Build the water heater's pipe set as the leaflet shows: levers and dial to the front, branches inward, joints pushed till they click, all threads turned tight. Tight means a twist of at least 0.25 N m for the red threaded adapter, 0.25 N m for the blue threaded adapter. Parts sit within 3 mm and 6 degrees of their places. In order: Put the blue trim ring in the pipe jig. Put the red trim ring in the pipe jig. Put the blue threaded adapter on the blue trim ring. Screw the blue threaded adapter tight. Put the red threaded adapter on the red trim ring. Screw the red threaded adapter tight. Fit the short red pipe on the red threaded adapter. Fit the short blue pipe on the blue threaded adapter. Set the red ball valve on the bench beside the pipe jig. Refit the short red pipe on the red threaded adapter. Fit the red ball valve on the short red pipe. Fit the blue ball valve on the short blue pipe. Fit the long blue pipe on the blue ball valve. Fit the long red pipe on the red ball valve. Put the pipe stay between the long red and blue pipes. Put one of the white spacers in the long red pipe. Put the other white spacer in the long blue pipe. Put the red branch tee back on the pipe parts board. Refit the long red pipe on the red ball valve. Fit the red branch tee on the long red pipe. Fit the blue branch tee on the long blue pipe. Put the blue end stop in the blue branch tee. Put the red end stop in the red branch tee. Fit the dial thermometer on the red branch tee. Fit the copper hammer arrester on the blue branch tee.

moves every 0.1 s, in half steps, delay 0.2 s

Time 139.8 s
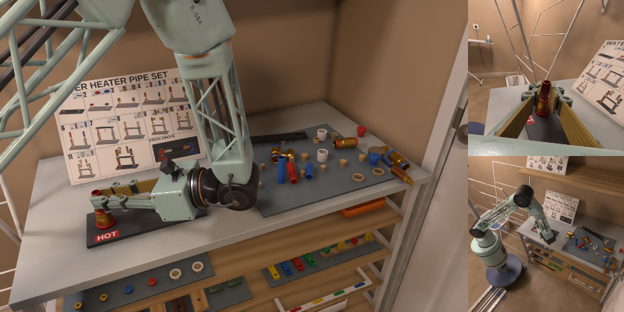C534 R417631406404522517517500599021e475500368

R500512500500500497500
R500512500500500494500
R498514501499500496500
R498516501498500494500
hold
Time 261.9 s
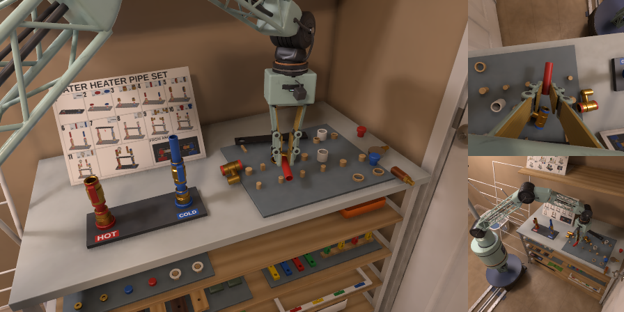C534 R528632446494599490401493488021e464496374

R430452425529476533500
R427454428529474533500
R423454432529474533500
R418454436529474533500
R416456440527474532500
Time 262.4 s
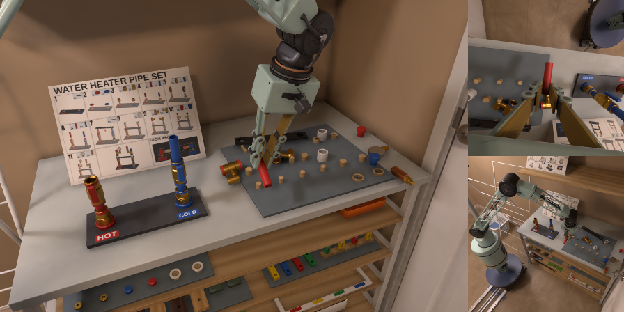C534 R509620427471595513410478462021e461474350

R415458444529472533500
R410458448529472533500
R409458452529472533500
R405458458529472533500
R404460462530472532500
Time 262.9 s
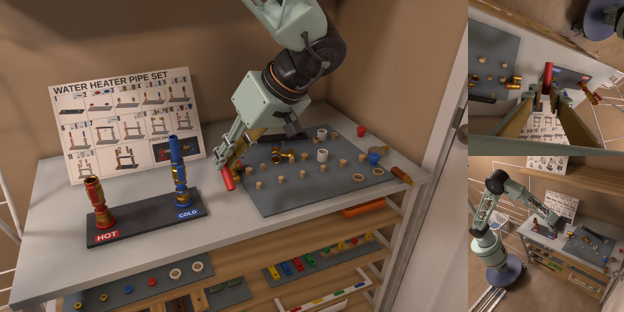C534 R486609413446580527428473437021e460465336

R400462467530472532500
R399462471530470532500
R398464477527470532500
R395466482529470533500
R393468486530470532500
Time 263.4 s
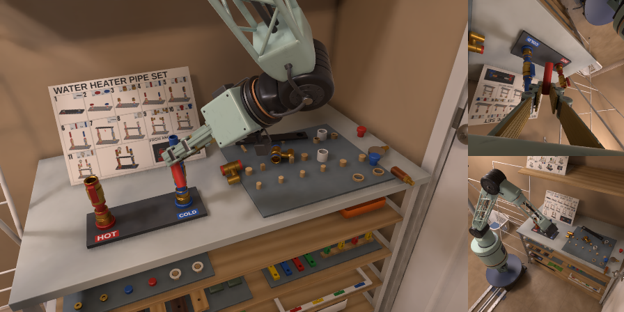C534 R457598404421554530454480414021e460464333

R394472494530472532500
R391474499530472532500
R395480506526476527500
R401486511522480523500
R417496514514486517500
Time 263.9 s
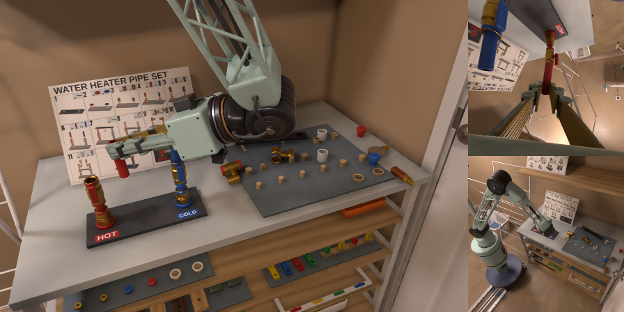C534 R432591403407530522476494403021e460468343

R437504512508492512500
R461512510
R481520506
R494516502
R498508501502500499500
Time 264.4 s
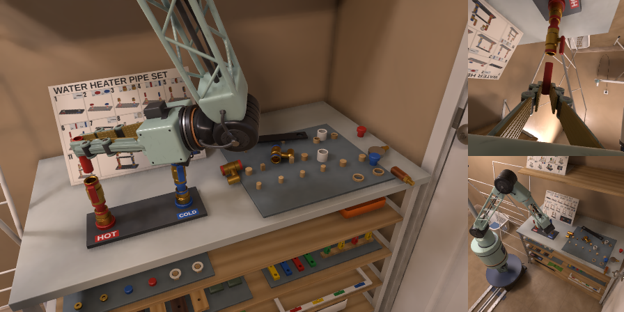C534 R417593406404520517483499401021e458472352

hold
hold
R501508502
R503516500
R503520500
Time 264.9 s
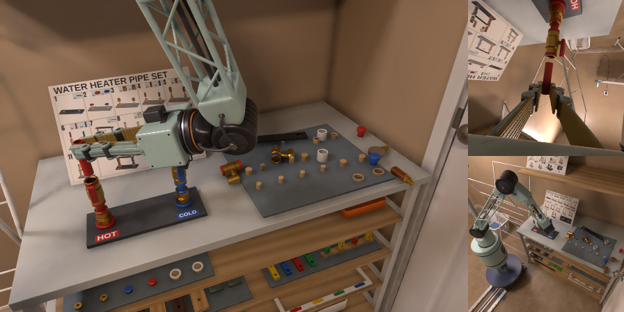C534 R417595406404521517483500401021e458473352

R500516500
R500512500499500498500
R500508500
R500508500
R500508500
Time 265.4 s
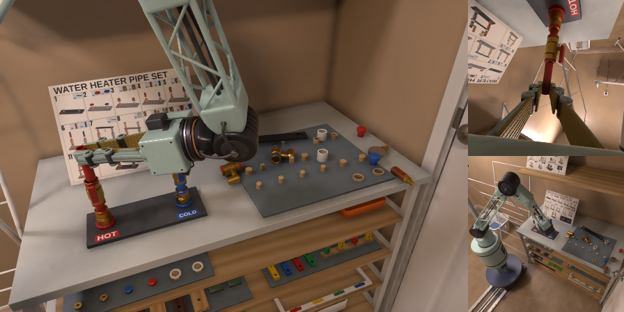C534 R418598406404521517483500401021e460476354

hold
hold
hold
R501508502
R501516502
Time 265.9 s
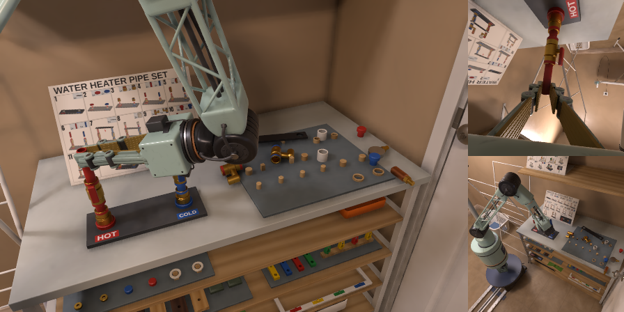C534 R417599406404521517483500401021e460476355

R501518502
R500514500
R500512500500500497500
R500514500499500496500
R500512500499500493500
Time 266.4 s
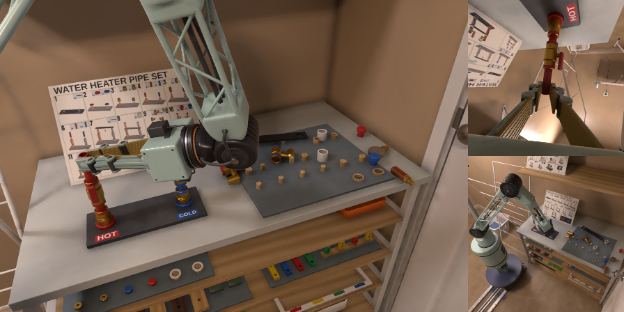C534 R417603406404521517483500401021e462479356

R498516501
R498514501499500493500
hold
hold
R501508502500500497500
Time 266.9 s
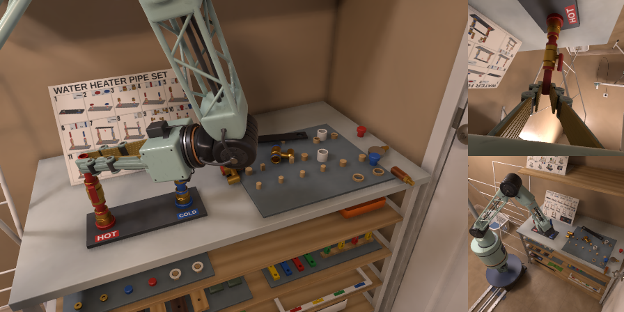C534 R417603406404522516483500401021e462478356

R503502500500500500500
R503498500500500503500
R503496500
hold
R503494500
hold
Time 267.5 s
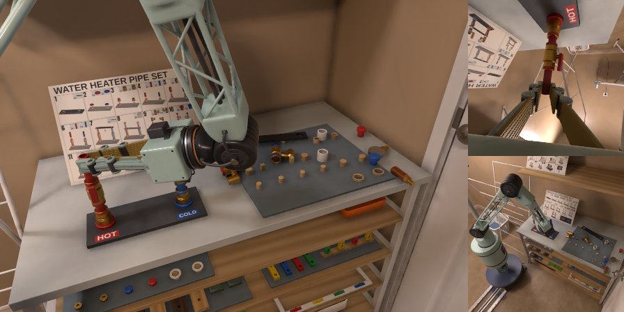C534 R417603406404521516483499401021e462479357

hold
R503494500501500502512
hold
hold
hold
R503500500
